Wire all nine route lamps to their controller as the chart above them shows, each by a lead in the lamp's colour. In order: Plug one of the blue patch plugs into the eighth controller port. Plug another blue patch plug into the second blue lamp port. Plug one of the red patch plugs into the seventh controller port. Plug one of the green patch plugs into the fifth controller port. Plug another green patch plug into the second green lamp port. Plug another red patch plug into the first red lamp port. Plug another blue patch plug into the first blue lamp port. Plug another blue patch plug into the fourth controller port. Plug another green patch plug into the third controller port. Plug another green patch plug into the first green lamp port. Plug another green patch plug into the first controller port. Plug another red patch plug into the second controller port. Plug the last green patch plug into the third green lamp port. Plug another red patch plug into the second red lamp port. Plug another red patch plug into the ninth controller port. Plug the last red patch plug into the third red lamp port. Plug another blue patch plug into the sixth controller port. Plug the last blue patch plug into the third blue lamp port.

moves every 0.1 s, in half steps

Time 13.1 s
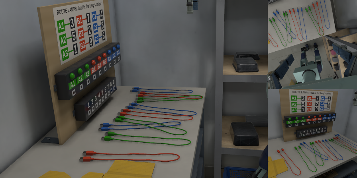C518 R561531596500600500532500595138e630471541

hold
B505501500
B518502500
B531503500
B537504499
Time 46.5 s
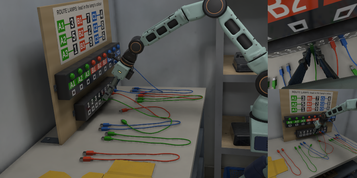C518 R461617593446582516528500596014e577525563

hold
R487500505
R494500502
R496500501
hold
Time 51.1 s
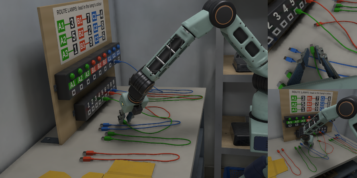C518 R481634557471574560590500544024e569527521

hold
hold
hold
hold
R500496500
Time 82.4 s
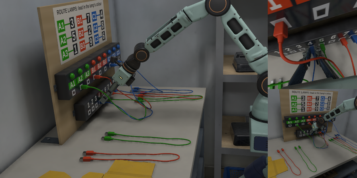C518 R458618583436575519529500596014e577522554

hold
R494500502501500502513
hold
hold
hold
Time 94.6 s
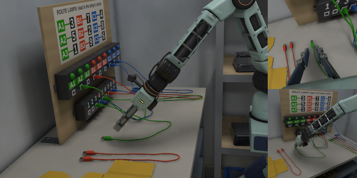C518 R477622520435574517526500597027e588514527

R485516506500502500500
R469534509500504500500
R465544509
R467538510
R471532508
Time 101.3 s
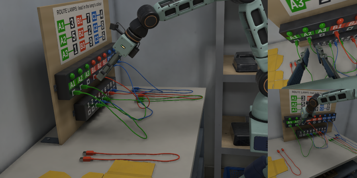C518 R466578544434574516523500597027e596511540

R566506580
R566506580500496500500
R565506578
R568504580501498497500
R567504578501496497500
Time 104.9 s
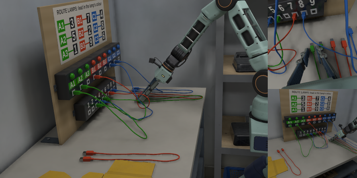C518 R502633620433574504506500600027e595520574

R490510502
hold
hold
hold
R500500500500500500473
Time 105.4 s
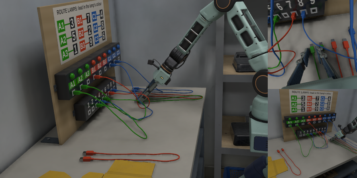C518 R501634621433574505506499600027e594521575

hold
hold
hold
hold
hold
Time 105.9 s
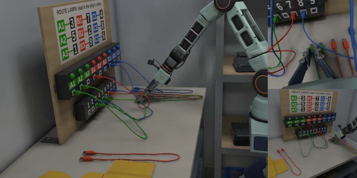C518 R501634621433574505506500600014e594521575

Re507500506
Re520502518
Re529504528
Re533506531
Re533508531
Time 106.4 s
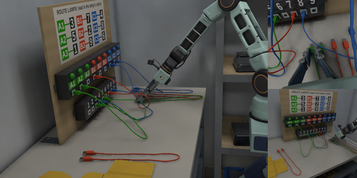C518 R501634621433574505507499600014e599522580

Re530508529
Re528510530
Re527510528
Re526510525
Re523510521
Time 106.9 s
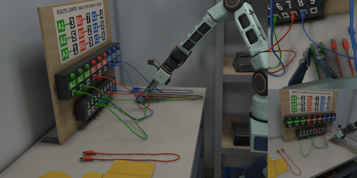C518 R501634621433574505507499600014e607524587

R499500498e520510520
Re518510519
Re517510517
hold
R502498499e515506512
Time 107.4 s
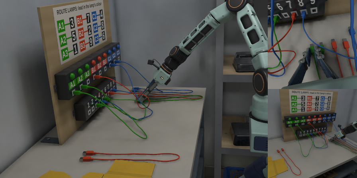C518 R501634621433574505506499600014e611526592

R512484498e524496502
R527466499
R537446495
R541434491500502500500
R546420485500504500500
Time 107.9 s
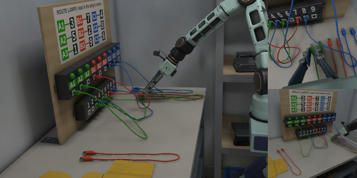C518 R510621619433574506508499600014e620520585

R547410476500504500500
R534412458500504500500
R516420439498504501500
R495442423498504501500
R479460414e453476366
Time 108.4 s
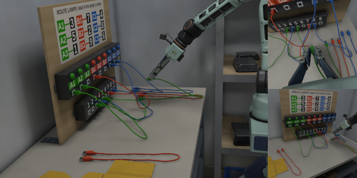C518 R515601604433574509513499599014e625508554

R466470408500504500500
R462470403500504500500
R462470401500504500500
R462470403e478526382
R462470403498502501500e481534385
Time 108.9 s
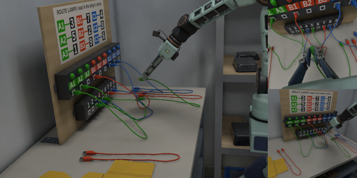C518 R505592577434574512516499599014e610510513

R462470403498504501500e480546382
R462474403498504501500
R460478402500504500500
R452498411500504500500
R442524423498504501500
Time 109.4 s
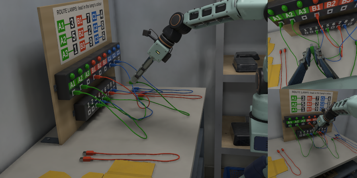C518 R493589551435574515521499598014e607522488

R438552453499504503500e461524480
R441576479501504502500e445520495
R444588497501504502500e435518509
R445590507498504501500e428522514
R437578515498504501500e420532514
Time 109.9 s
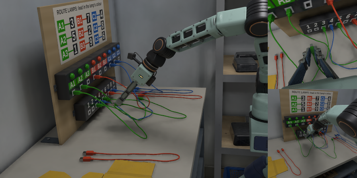C518 R477611547436575517525500597014e591529486

R423560522501504502500e413544513
R424538524
R432518523501502502500
R446504520
R457498516
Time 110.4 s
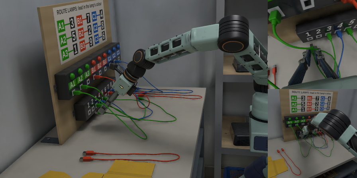C518 R460618552436574519528500596014e572540489

R474498510
R489498504
hold
hold
hold
hold
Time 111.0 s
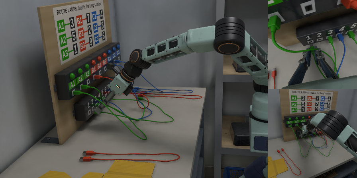C518 R456618553435574519527500596014e569542490

R492502501
R484502502499502498500
R479502506
R479500508
R481500507
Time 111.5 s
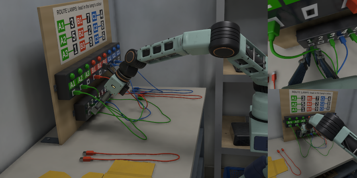C518 R452619554437575518528500596014e566545491

R477500506
R475500507
R471500508
R479500506
hold
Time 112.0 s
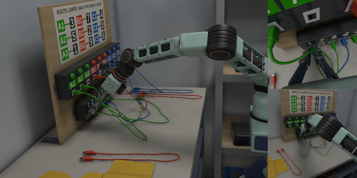C518 R450619554438576518528500596014e563547492

R489500504
R496500501
R498500501
hold
hold
R496500501501500502513
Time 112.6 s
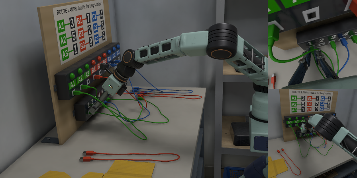C518 R450619554436575519528500596014e564546492

hold
hold
hold
R508492497
R519476495
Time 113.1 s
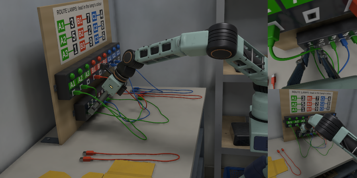C518 R450618554436574519528500596027e565545491

R535460491500498500500
R544448486
R553438483500496500500
R559430481502494499500
R565424478
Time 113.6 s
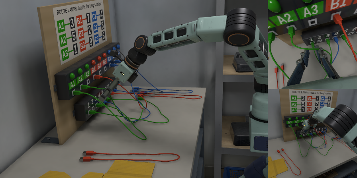C518 R463603550435574517525500597027e579534489

R565424474499496498500
R560438459499494498500e573476479
R553460440499494498500e569492466
R538490422499494498500
R514518410500494500500
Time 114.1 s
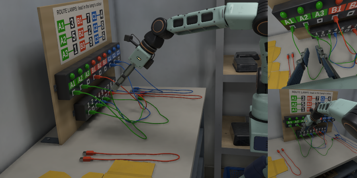C518 R478590537434574513519500598027e598528482

R493544407502494499500
R486552409e508536459
R487552411500496500500e504538460
R487552411500494500500e503536463
R487552411498494501500e503534467
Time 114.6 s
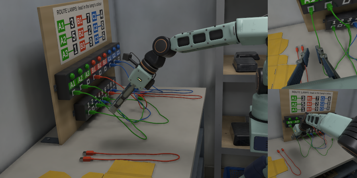C518 R475603511434574511515499599027e602538471

R485552414498494501500e502536470
R478556429500494500500
R462564454500494500500
R455560482
R463544499
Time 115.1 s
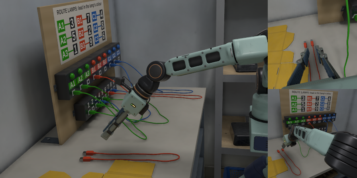C518 R468618496434574508511499599027e596548465

R477524502498498501500
R490510502
hold
hold
hold
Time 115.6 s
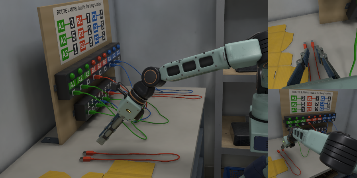C518 R464623496433574507510500599027e592549466

R484518504
R468534505502502499500
R462542507502504499500
R467538504
R470532505
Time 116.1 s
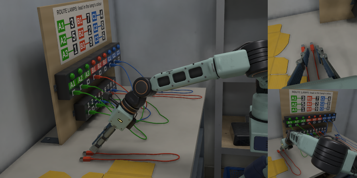C518 R456632497434575509512499599027e584555466

R474528503
R485514501
hold
hold
hold
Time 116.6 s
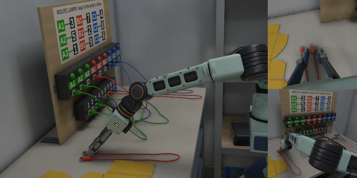C518 R453634497434574508512499599027e581558467

R500502500500500500473
hold
R501500502
hold
hold
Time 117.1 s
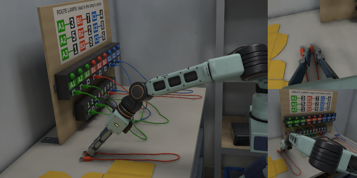C518 R453634497434574508512499599014e581558467

hold
R502496499
R512482498
R522462496
R524438495500502500500
R520420497500504500500
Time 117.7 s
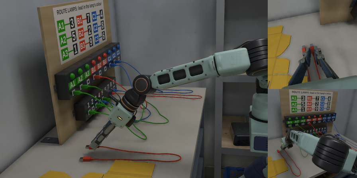C518 R457628497433574508512499599014e586554467

R516406498500504500500
R517396500500504500500e530476500
R520396508e527476503
R524398519500504500500
R529416545500504500500
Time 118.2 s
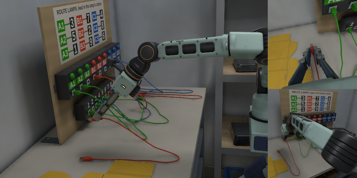C518 R463599498434574511515500599014e594546467

R536434570500504500500
R539460588500504500500
R538480597
R537490601502504499500e508464533
R538492603e505466532
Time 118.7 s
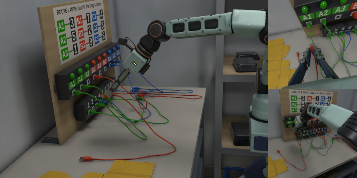C518 R473589522434574513518500598014e599533476

R538492599500504500500
R538492603499506498500
R536496604
R529502602502504499500e492472548
R507520595502506499500e470484545
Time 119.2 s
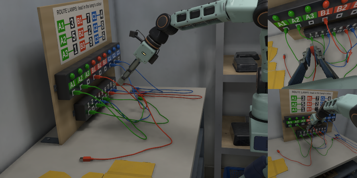C518 R483587551435574515522500598014e599523490

R480540584500506500500e447494547
R453560562500504500500e427510540
R437568538501504502500e420526527
R431576521
R433578510501504502500
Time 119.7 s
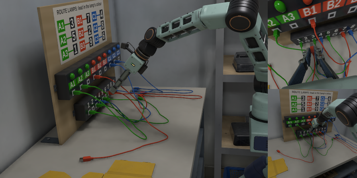C518 R470604566436574517526500597014e580527499

R445570495
R459558481
R470542477
R477528479500500500500
R489516487
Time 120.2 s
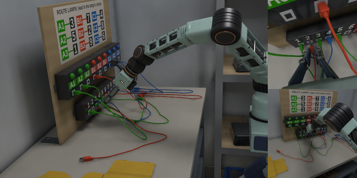C518 R459618563436574518527500596014e569536498

hold
hold
hold
R490502502
R482504504
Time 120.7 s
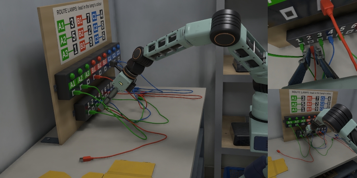C518 R458618562435574518527500596014e568537498

R479504506
R479500506
R481498505
R477500506
R475500507
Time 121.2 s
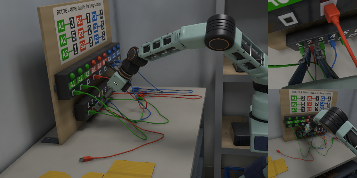C518 R454619563436575518527500596014e564540499

R471500508
R477500506
R479500506
R486500503
R494500502
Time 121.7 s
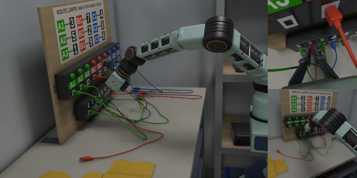C518 R453619564437576518527500596014e563541499

R496500501
hold
hold
R494500502501502502513
hold
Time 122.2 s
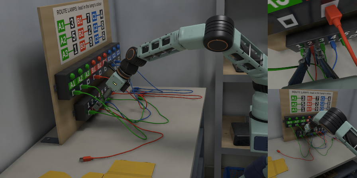C518 R453619564436575518527500596014e564541499

hold
hold
hold
hold
hold
hold
